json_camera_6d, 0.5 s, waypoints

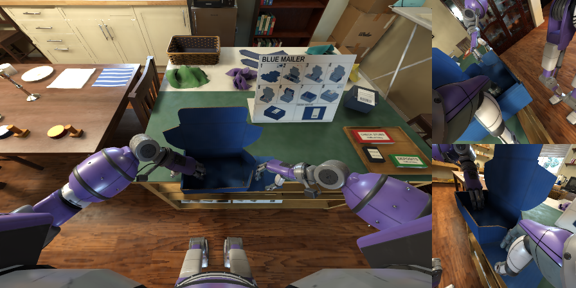R 182 147 556, -30 69 66, -59 -68 43, 33, tips 15 23 125, 21 71 125, 4 71 125, -13 72 122. L -114 130 578, -6 53 85, -100 -5 -4, 96, tips 15 13 123, 21 -106 124, 3 -108 125, -12 -107 121. Base. Head 0 57. Camera 577, 0 -54 -84
{"right": {"position": [0.182, 0.147, 0.556], "rotation": [-0.746, 0.260, -0.613, -0.592, -0.679, 0.433], "gripper": 0.033, "thumb": [0.015, 0.023, 0.125], "index": [0.021, 0.071, 0.125], "middle": [0.004, 0.071, 0.125], "ring": [-0.013, 0.072, 0.122]}, "left": {"position": [-0.114, 0.130, 0.578], "rotation": [-0.022, 0.848, -0.530, -0.998, -0.050, -0.039], "gripper": 0.096, "thumb": [0.015, 0.013, 0.123], "index": [0.021, -0.106, 0.124], "middle": [0.003, -0.108, 0.125], "ring": [-0.012, -0.107, 0.121]}, "base": [0.000, 0.000, 0.000], "head": [0.000, 0.999]}

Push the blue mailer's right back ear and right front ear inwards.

{"right": {"position": [0.182, 0.138, 0.541], "rotation": [-0.740, 0.266, -0.618, -0.601, -0.673, 0.431], "gripper": 0.034, "thumb": [0.015, 0.023, 0.125], "index": [0.021, 0.071, 0.126], "middle": [0.004, 0.071, 0.125], "ring": [-0.012, 0.072, 0.122]}, "left": {"position": [-0.117, 0.136, 0.585], "rotation": [-0.039, 0.841, -0.540, -0.996, -0.078, -0.050], "gripper": 0.096, "thumb": [0.015, 0.012, 0.123], "index": [0.021, -0.106, 0.124], "middle": [0.005, -0.101, 0.127], "ring": [-0.012, -0.107, 0.121]}, "base": [0.000, 0.000, 0.001], "head": [-0.001, 0.999]}
